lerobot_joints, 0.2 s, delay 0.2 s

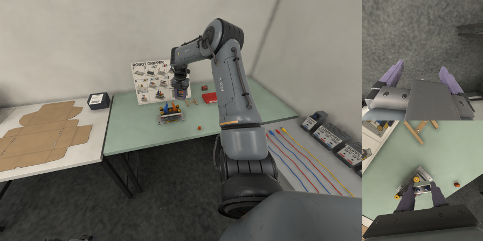R joints -12 129 -49 74 -33 52 11, 247 -800 957, 0 -1 -100, -98 22 0, 41. L joints 27 -12 -37 84 18 -114 22, 488 -49 775, 0 0 -100, 0 -100 0, 94. Torso joints 308. Base. Head -84 44. Camera 169 -82 1445, 8 -72 -69, -99 -10 0
{"right_j1.pos": -12.3, "right_j2.pos": 128.7, "right_j3.pos": -49.5, "right_j4.pos": 73.5, "right_j5.pos": -33.0, "right_j6.pos": 51.7, "right_j7.pos": 11.1, "right_grip.pos": 43, "left_j1.pos": 27.5, "left_j2.pos": -12.5, "left_j3.pos": -37.1, "left_j4.pos": 83.5, "left_j5.pos": 18.0, "left_j6.pos": -113.8, "left_j7.pos": 21.7, "left_grip.pos": 100, "t1.pos": 307.9, "forward.pos": 0.0, "left.pos": 0.0, "turn_left.pos": 0.0, "pan.pos": -84.0, "tilt.pos": 43.9}

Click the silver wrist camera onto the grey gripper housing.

{"right_j1.pos": -13.2, "right_j2.pos": 136.3, "right_j3.pos": -46.5, "right_j4.pos": 87.7, "right_j5.pos": -25.7, "right_j6.pos": 46.6, "right_j7.pos": -2.9, "right_grip.pos": 33, "left_j1.pos": 27.5, "left_j2.pos": -12.5, "left_j3.pos": -37.1, "left_j4.pos": 83.6, "left_j5.pos": 18.1, "left_j6.pos": -113.8, "left_j7.pos": 21.7, "left_grip.pos": 100, "t1.pos": 307.5, "forward.pos": 0.0, "left.pos": 0.0, "turn_left.pos": 0.0, "pan.pos": -84.0, "tilt.pos": 43.9}
